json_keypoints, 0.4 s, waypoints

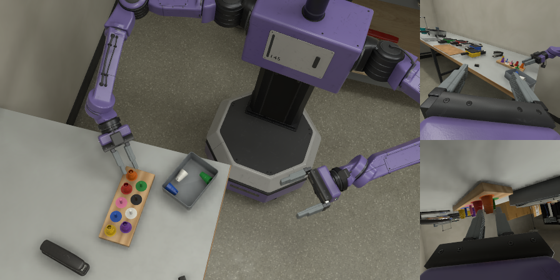R 602 -352 64, 56 67 -49, -76 65 3, 27. L 551 125 176, 68 -73 -7, -73 -68 -5, 94. Camera 1102 -16 1530, -42 -9 -90, -35 93 7
{"right": {"points": [534.8, -431.6, 123.7, 619.4, -366.9, 63.8, 584.1, -336.3, 65.2]}, "left": {"points": [469.1, 212.8, 184.0, 508.7, 86.5, 172.9, 592.4, 163.7, 178.2]}}

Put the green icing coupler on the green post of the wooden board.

{"right": {"points": [526.2, -353.9, 179.8, 594.3, -284.3, 105.9, 554.4, -260.0, 106.7]}, "left": {"points": [468.9, 213.1, 184.1, 508.5, 86.8, 173.0, 592.2, 164.0, 178.3]}}
